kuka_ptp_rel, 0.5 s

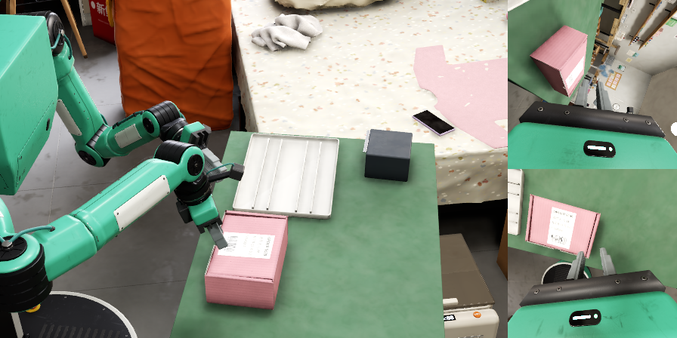R joints 94 53 -92 114 -99 76 40, 587 -217 203, 29 12 -95, 39 -92 0, 30. L joints 8 16 -25 130 23 -54 -79, 541 41 166, 75 -61 -26, 32 -1 95, 16. Torso joints 604. Base. Camera 843 -1443 1290, -12 80 -59, 99 13 -2

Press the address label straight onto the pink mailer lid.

END
